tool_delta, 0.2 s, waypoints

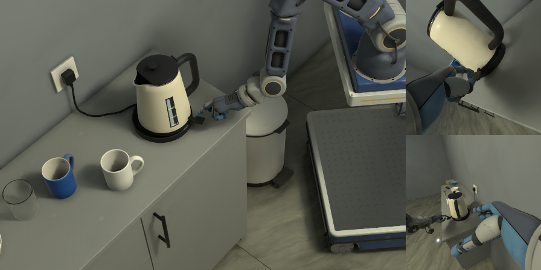R 83 1235 1607, 7 58 -81, -100 2 -7, 81, tips 13 -10 103, 18 89 104, 3 90 105, -11 90 102. L -45 1510 1252, -29 96 -3, 95 29 9, 0, tips 28 -66 79, 24 -93 102, 4 -34 54, -8 -32 49. Camera 1561, -5 78 62, 100 6 0

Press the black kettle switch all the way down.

R500500500 L499502505500500500500t500500501i500500500m500500500r500500500
